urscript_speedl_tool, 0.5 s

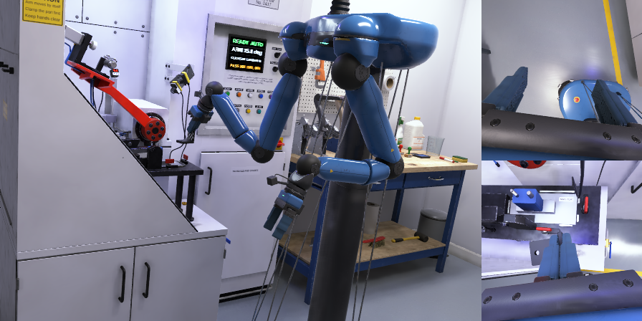R -182 318 2004, -39 84 39, 71 0 70, 5. L 156 492 1335, -39 90 -18, -18 12 98, 94. Base. Camera 1457, 2 21 98, 99 -11 0

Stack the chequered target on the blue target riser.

speedl(in_tool([0.024, -0.043, 0.016, -0.11, 0.02, 0.16]), a=5) # right
rq_move(255) # right
speedl(in_tool([0.000, 0.000, 0.000, 0.00, 0.00, 0.00]), a=5) # left
rq_move(0) # left
set_base([-0.001, 0.000, 0.000])
